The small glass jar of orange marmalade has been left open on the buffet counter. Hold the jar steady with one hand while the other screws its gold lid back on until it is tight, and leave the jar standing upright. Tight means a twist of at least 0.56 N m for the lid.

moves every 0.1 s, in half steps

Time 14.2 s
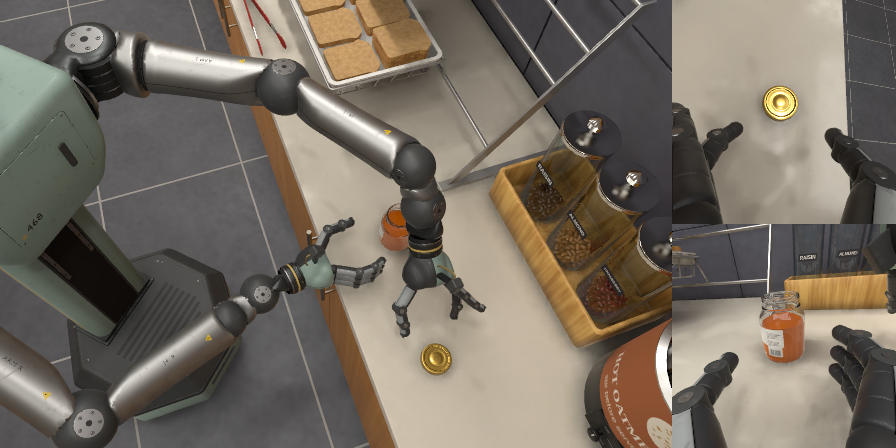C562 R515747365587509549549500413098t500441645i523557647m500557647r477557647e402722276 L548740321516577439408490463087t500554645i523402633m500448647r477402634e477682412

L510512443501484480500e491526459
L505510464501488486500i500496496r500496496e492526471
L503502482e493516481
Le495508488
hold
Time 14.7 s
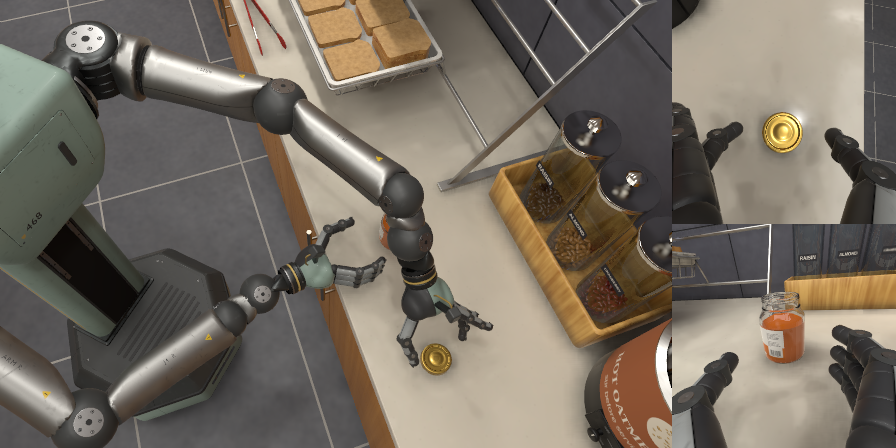C562 R516747365587509549549500413098t500441645i523557647m500557647r477557647e402721276 L551742312530576442411500455087t500554645i523403634m500448647r477403634e475686407

hold
Li500496497r500496497
hold
L496498502
Li500496496r500496496
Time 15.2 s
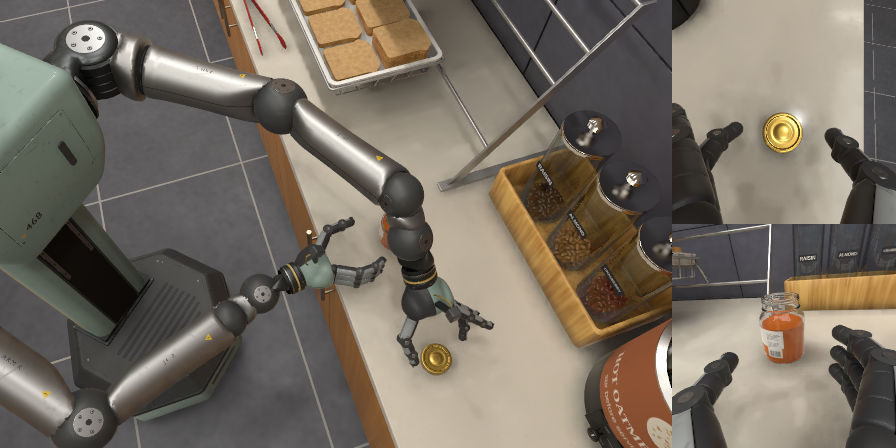C562 R516747365587509549549500413098t500441645i523557647m500557647r477557647e402721276 L551742312530576442411500455087t500554645i523400632m500448647r477400632e476687407

L496498502
Li500496497r500496497
L496498502
hold
R506498504t500505500i500497500m500497500r500497500 L496504502t500496500i500499499m500503500r500499499
R517500513t500506500i500495500m500495500r500495500 L496512502500498498500t500495500m500504500
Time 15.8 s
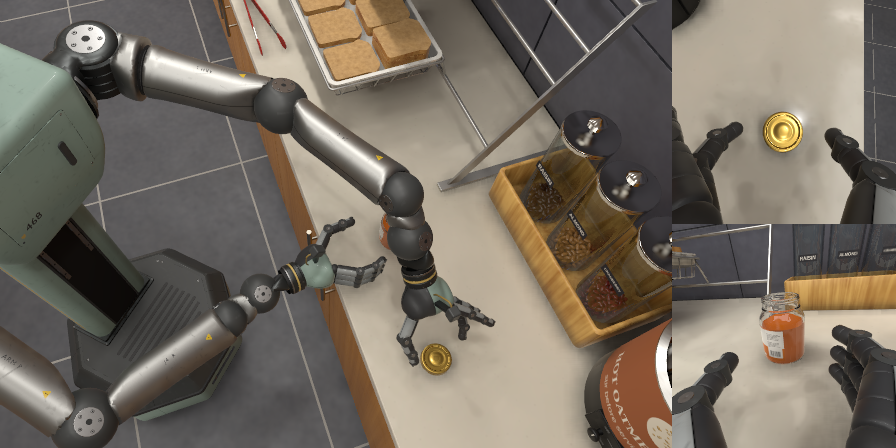C562 R516747365587509549549500413098t500442645i523557647m500557647r477557647e403721277 L550743313529576442411500455087t500553645i523397629m500449647r477397629e476687407

R535500522e515514545 L496524502502498498500
R548502529i500496500m500496500r500496500 L496534498502498498500m500504500e491526479
R554504534 L498540494t500501500m500503500e486536473
R550504530t500499500i500499500m500499500r500499500 L498540494t500492500i500503503m500515499r500503503e486532471
R540500523t500508500i500495500m500495500r500495500e520508560 L499530492500498498500t500499500i500500499m500501500r500500499e488518471
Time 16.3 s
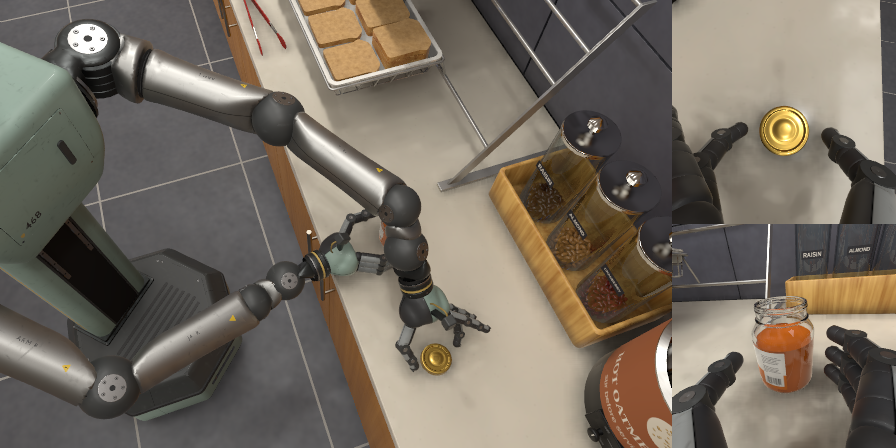C562 R529748373586509549550500413088t500446645i523552647m500552647r477552647e409722291 L551752312531576443411501454076t500549645i523398630m500456647r477398630e474694404

R527500516t500501500i500499500m500499500r500499500e509512547 L496518494t500496500i500500499m500505500r500500499e492510475
R511500509t500504500i500497500m500497500r500497500e504508528 L496508498t500501500m500493500e493506479
Rt500498500i500501500m500501500r500501500e503502512 Lt500501500
L496502500i500498498r500498498
Lm500498500
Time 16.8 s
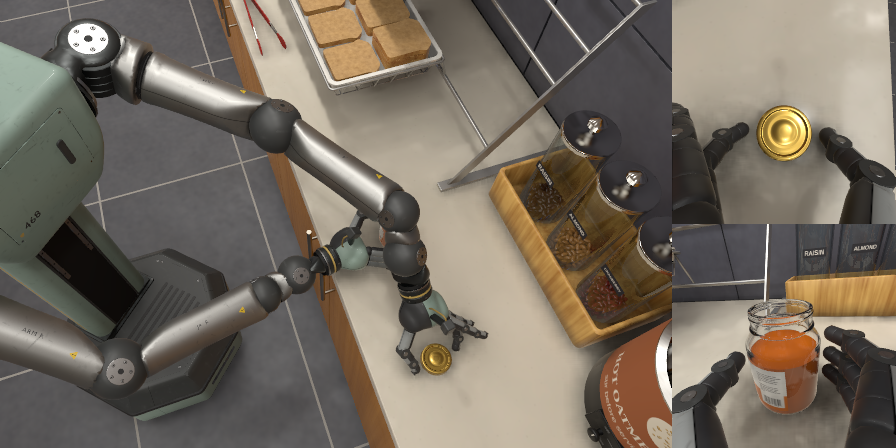C562 R533749376587509549549500413084t500448645i523550647m500550647r477550647e410724297 L551755311532576443412502453075t500547645i523402633m500454647r477402633e473696403

Ri500501500m500501500r500501500 Lt500501500i500498498r500498498
Rt500504500i500496500m500496500r500496500 Lt500497500i500495496m500504500r500495496
Rt500506500i500495500m500495500r500495500 Lt500493500m500507500
Rt500505500 Lt500490500m500511500
Ri500495500m500495500r500495500 Lt500489500m500512500
Rt500502500i500495500m500495500r500495500 Lt500489500i500498498m500505500
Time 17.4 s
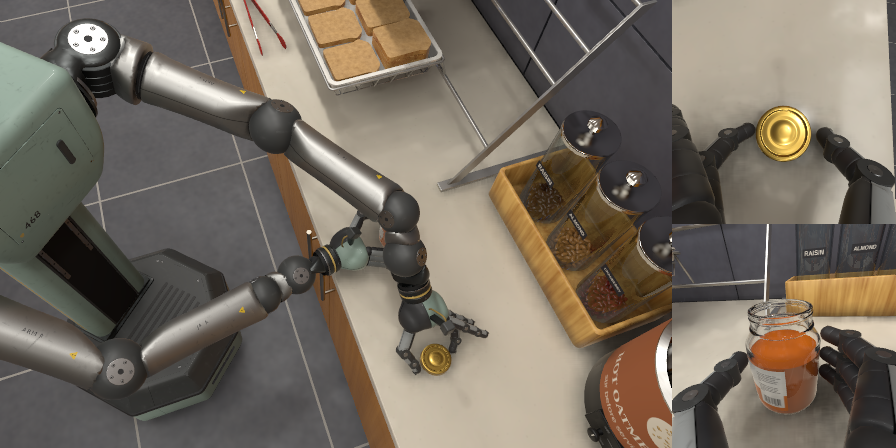C562 R533749375587509549549500413075t500452645i523545647m500545647r477545647e410724297 L551755311532576443412502453062t500543645i523399631m500463647r477399630e473696402

Ri500495500m500495500r500495500 Lt500490500m500505500
Rt500503500i500495500m500495500r500495500 Lt500497499i500499499m500506499
Rt500503500i500495500m500495500r500495500 Lt500490498i500501501m500519496r500502501
Rt500504500i500499500m500495500r500495500 Lt500483496i500504503m500529491r500505504
Rt500504500i500501500m500501500r500501500 Lt500480496i500507505m500529491r500508506
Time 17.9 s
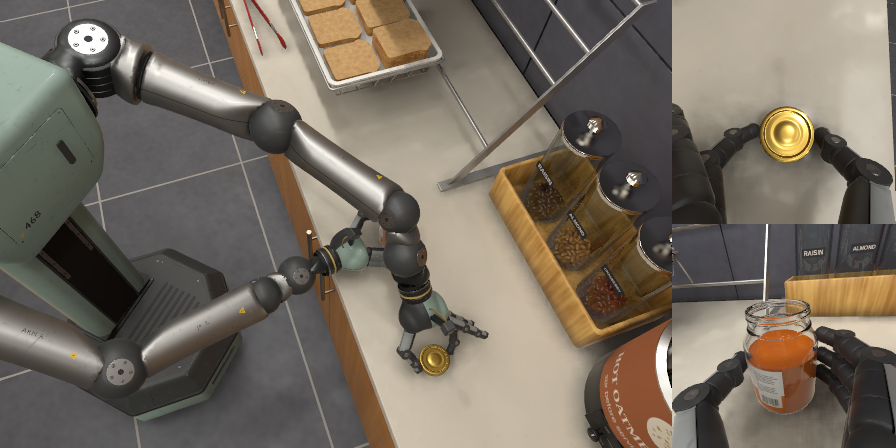C562 R533749375587509549549500413067t500455645i523540647m500540647r477540647e410724297 L551755311532576443412502453055t500541645i523401632m500468646r477402633e473696402

Ri500498500m500499500r500499500 Lt500477496i500507506m500529491r500506505
Rt500511499i500494499m500494499r500494499 Li500507505r500505504
Rt500518498i500489499m500489499r500489499 Li500507504r500505503
Rt500520497i500488499m500488499r500488499 Lt500478496i500507504m500529491
R498498500t500521497i500488499m500487499r500487499 L496496502i500507504r500505503
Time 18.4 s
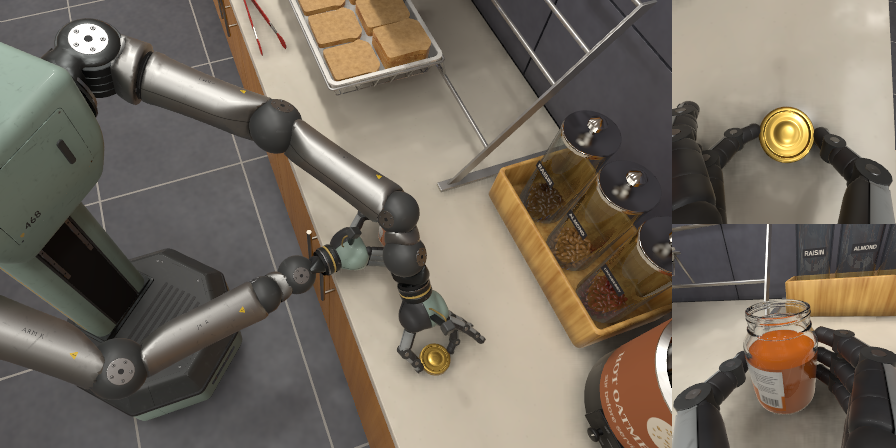C562 R533749376587509549549500413064t500457645i523539646m500539647r477539647e410724297 L551754311533576443412503453054t500540645i523412640m500468646r477407637e473696403

L496482502i500507504r500507504
L491452507500504502500i500507504r500507504
L488412523502508500500i500506503r500507504
L485396545502512500500r500507504
L478400563500516502500i500503501r500507504
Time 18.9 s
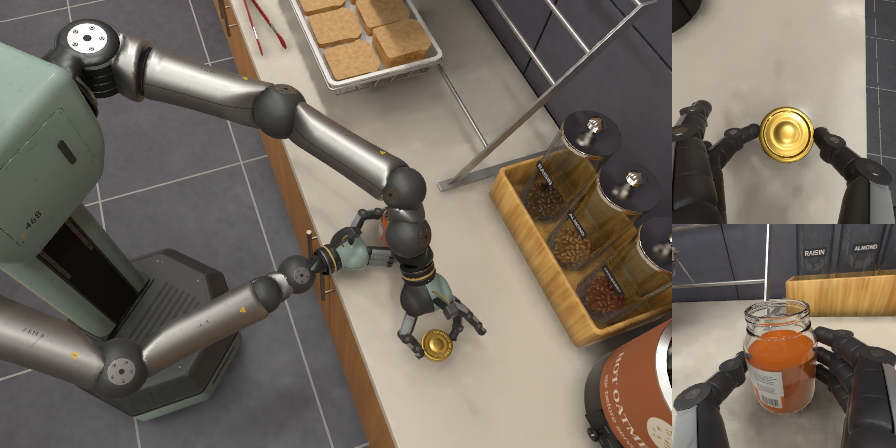C562 R533749376587509549549500413064t500457645i523538647m500538647r477538647e410724297 L550739316530576442410503457054t500540645i523420644m500468646r477416642e475690409

L474414578500520502500
L470430590502524502500e509470575
L467444600502526502500
L464458608500526502500
L467472606498524502500e494480592
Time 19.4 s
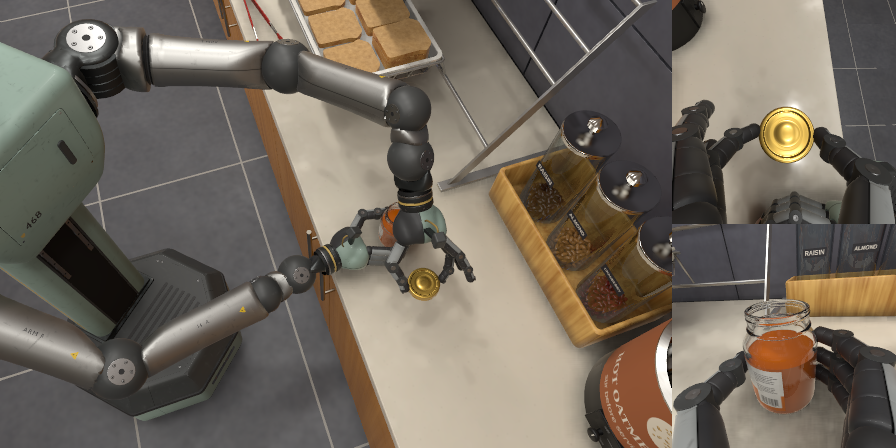C562 R533749376587509549549500413064t500457645i523538647m500538647r477538647e410724297 L542722341517577438403503477054t500540645i523422645m500468646r477421645e477685432

L469484600498522502500e490472590
L472492580500518500500e485472573
L478500555500510500500e491484549
L486502529500506502500
hold
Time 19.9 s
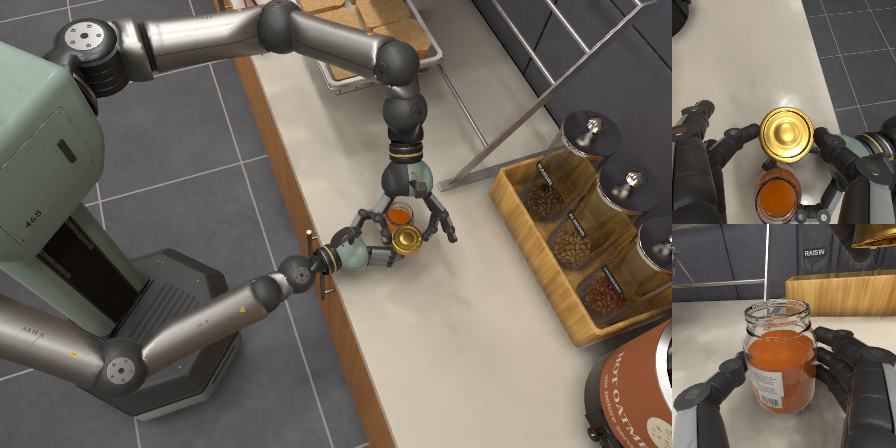C562 R533749376587509549549500413064t500457645i523538647m500538647r477538647e410724297 L536720359509576436401503490054t500540645i523422645m500468646r477421645e474680451

hold
hold
hold
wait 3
L498496498
hold
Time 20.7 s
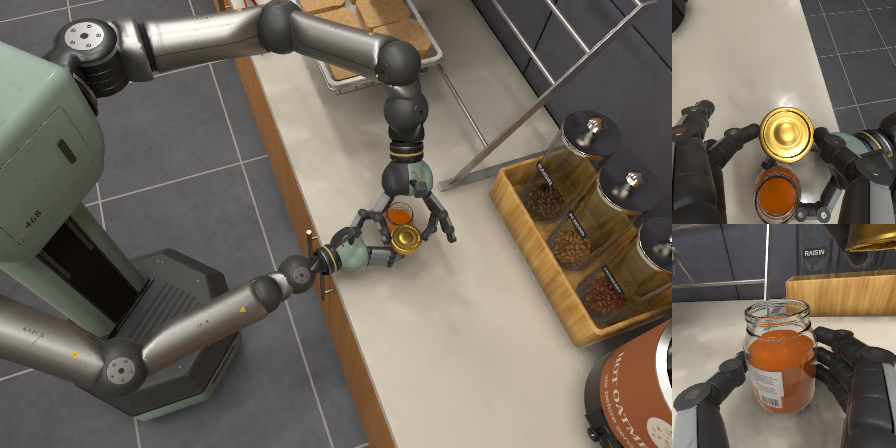C562 R533749376587509549549500413064t500457645i523538647m500538647r477538647e410724297 L536721359508576436400502490054t500540645i523422645m500468646r477421645e474680450

hold
hold
Le500492498
Le500478504
Le499470508
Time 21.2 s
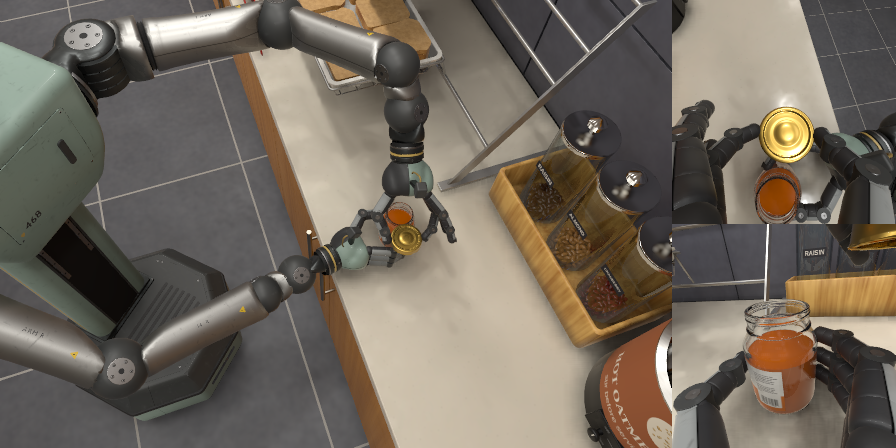C562 R533749376587509549549500413064t500457645i523538647m500538647r477538647e410724297 L536721359508576436400502491054t500540645i523422645m500468646r477421645e474678451

Le499470508
Le498466506
Le498468506
Le496466504
L498498500e496466504
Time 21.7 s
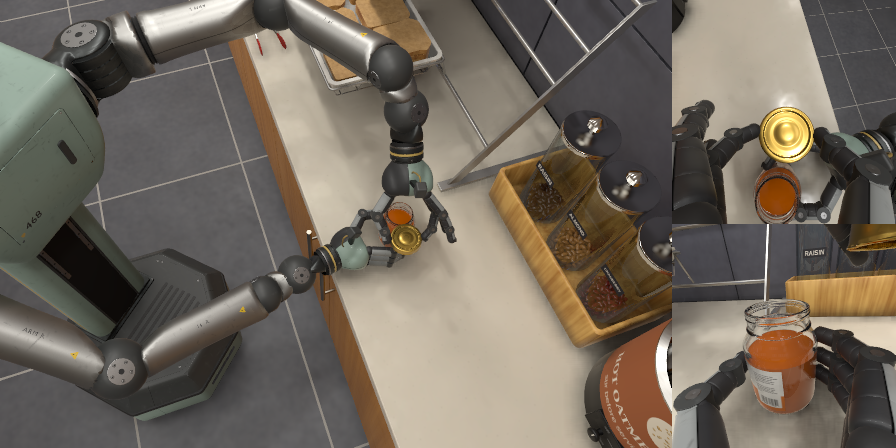C562 R533749376587509549549500413064t500457645i523538647m500538647r477538647e410724297 L536721359508576436400502491054t500540645i523422645m500468646r477421645e472669454

Le496468502
R498498498 Le496468500
Le494460498
L498496500500498498500
Le500492496
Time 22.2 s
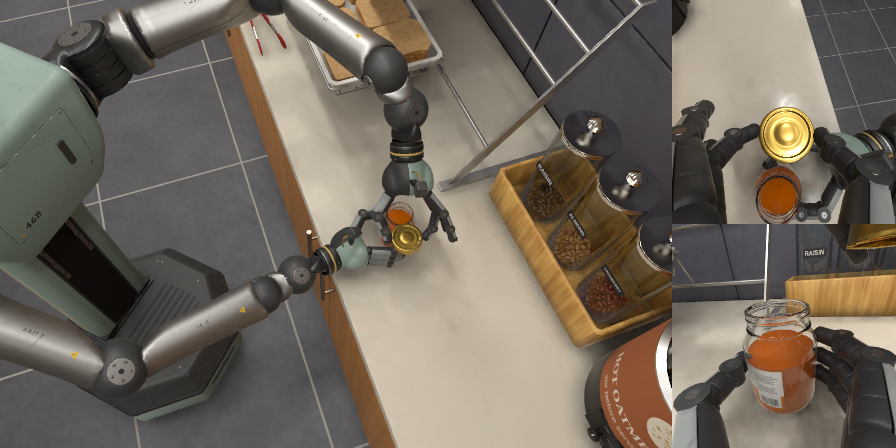C562 R533749376587509549549500413064t500457645i523538647m500538647r477538647e410724297 L536720359508576436401502490054t500540645i523422645m500468646r477421645e471661455

L496498500500500500500
hold
hold
hold
L497498518t500482497m500525494r500501500
L497498538t500485497m500521495
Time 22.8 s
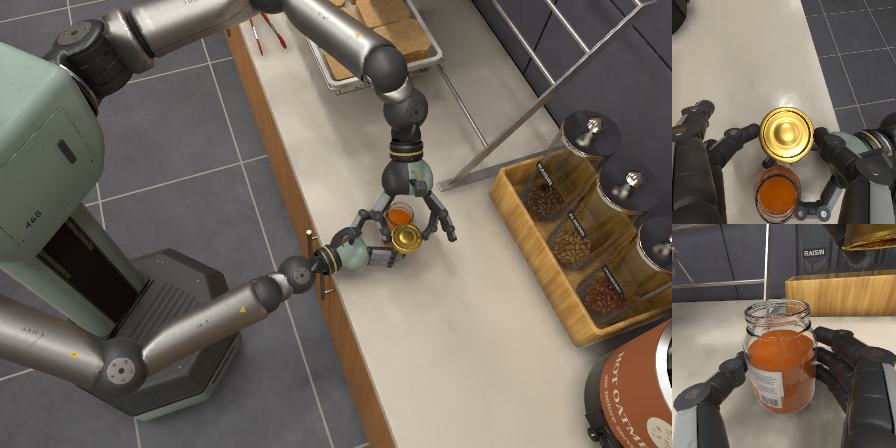C562 R533749376587509549549500413064t500457645i523538647m500538647r477538647e410724297 L536721360508576436400502490054t500540645i523422645m500468646r477421645e470660456

L496500554t500487498m500519496
L496506562t500488498m500517496r500501500
L496512562t500489499m500516497
L496518556t500490499m500515497e486506529
L497522536m500514497
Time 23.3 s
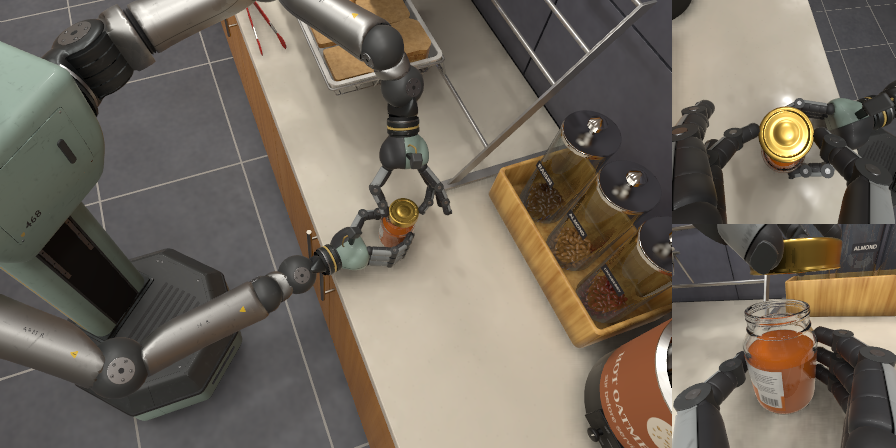C562 R533749376587509549549500413064t500457645i523538647m500538647r477538647e410724297 L536724376508576436401502490055t500540645i523422645m500467647r477423645e466662466

R496498498 L497520518t500490499
L496518506
L496516500t500491499m500513498
L498514498
L498514498500502500500
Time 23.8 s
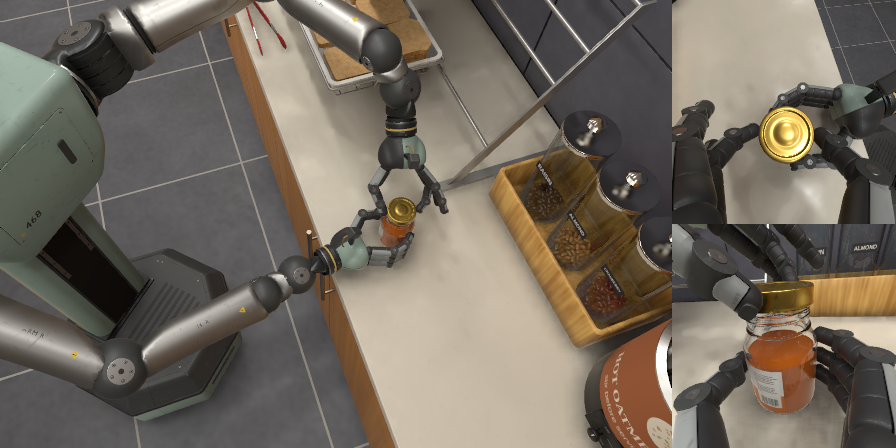C562 R533749376587509549549500413064t500457645i523538647m500538647r477538647e410724297 L536729379508576436401502490055t500540645i523422645m500467647r477423645e466664467

L498510498500516500500
L498510500500530500500
L502510498500536500500
L502504496500538500500
L502500498502538500500
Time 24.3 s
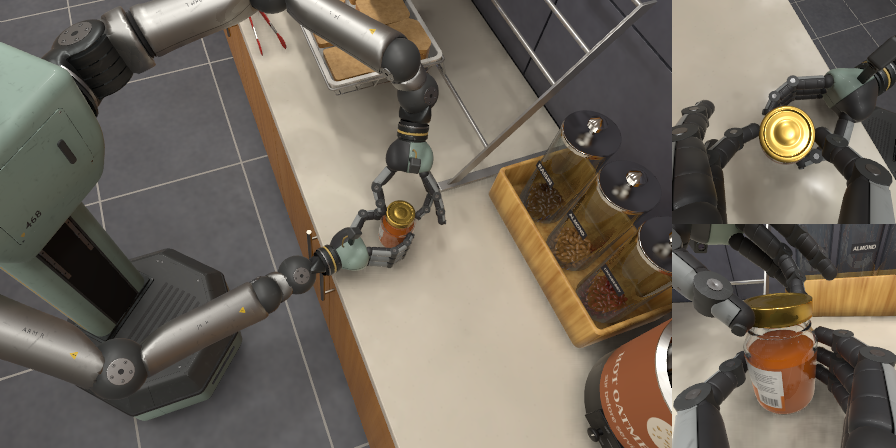C562 R533749375587509549549500413064t500457645i523539647m500538647r477538647e410724297 L536731378491576435401502516055t500540645i523422645m500468647r477423645e471663457

L502498498504538500500m500512498
L502496496512528497500
L500496496523518492500
L496494498529512488500
L496494496531512486500
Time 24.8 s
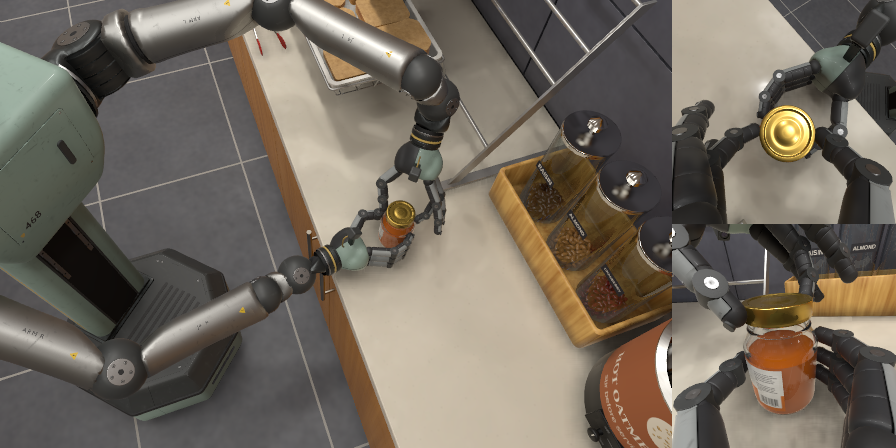C562 R533748375587509549549500413064t500457645i523539647m500538647r477538647e410724297 L536731378481585450408502538055t500541645i523422645m500468647r477423645e474655438

L496494496531512486500e503482430
L496494496531512488500
L496496496529512488500
L496494496529512486500
L494494496529512484500
